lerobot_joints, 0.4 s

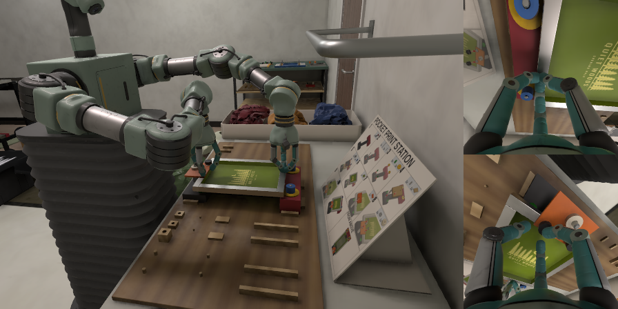R joints 75 15 -82 118 -145 125 142, 371 -6 111, 1 1 -100, -10 100 1, 26, tips 0 -27 147, 9 6 139, -21 12 146. L joints 98 2 -126 51 -83 81 -126, 624 49 97, 0 0 -100, -81 -59 0, 0, tips 0 4 146, 5 -5 146, -5 -5 146. Torso joints 327. Base. Camera 661 -829 521, -21 90 -39, 98 21 -6
{"right_j1.pos": 75.4, "right_j2.pos": 14.9, "right_j3.pos": -81.7, "right_j4.pos": 118.2, "right_j5.pos": -145.0, "right_j6.pos": 124.9, "right_j7.pos": 141.7, "right_grip.pos": 18, "right_thumb_x.pos": 0.0, "right_thumb_y.pos": -27.1, "right_thumb_z.pos": 146.7, "right_index_x.pos": 9.3, "right_index_y.pos": 6.0, "right_index_z.pos": 139.3, "right_middle_x.pos": -21.3, "right_middle_y.pos": 12.2, "right_middle_z.pos": 146.3, "left_j1.pos": 97.9, "left_j2.pos": 1.8, "left_j3.pos": -126.0, "left_j4.pos": 51.4, "left_j5.pos": -82.9, "left_j6.pos": 80.8, "left_j7.pos": -126.0, "left_grip.pos": 0, "left_thumb_x.pos": 0.0, "left_thumb_y.pos": 3.8, "left_thumb_z.pos": 146.1, "left_index_x.pos": 5.4, "left_index_y.pos": -4.9, "left_index_z.pos": 146.0, "left_middle_x.pos": -5.4, "left_middle_y.pos": -4.9, "left_middle_z.pos": 146.0, "t1.pos": 326.8, "forward.pos": 0.0, "left.pos": 0.0, "turn_left.pos": 0.0}

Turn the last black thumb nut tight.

{"right_j1.pos": 82.2, "right_j2.pos": 15.5, "right_j3.pos": -90.6, "right_j4.pos": 118.2, "right_j5.pos": -134.3, "right_j6.pos": 110.7, "right_j7.pos": 92.4, "right_grip.pos": 34, "right_thumb_x.pos": 0.0, "right_thumb_y.pos": -26.1, "right_thumb_z.pos": 146.7, "right_index_x.pos": 39.2, "right_index_y.pos": 21.8, "right_index_z.pos": 149.8, "right_middle_x.pos": -22.9, "right_middle_y.pos": 13.0, "right_middle_z.pos": 146.5, "left_j1.pos": 97.5, "left_j2.pos": 1.7, "left_j3.pos": -126.1, "left_j4.pos": 51.2, "left_j5.pos": -82.9, "left_j6.pos": 80.6, "left_j7.pos": -125.9, "left_grip.pos": 16, "left_thumb_x.pos": 0.0, "left_thumb_y.pos": -16.3, "left_thumb_z.pos": 133.7, "left_index_x.pos": -18.6, "left_index_y.pos": 10.3, "left_index_z.pos": 126.9, "left_middle_x.pos": 18.6, "left_middle_y.pos": 10.4, "left_middle_z.pos": 127.0, "t1.pos": 327.1, "forward.pos": 0.1, "left.pos": 0.1, "turn_left.pos": 0.0}
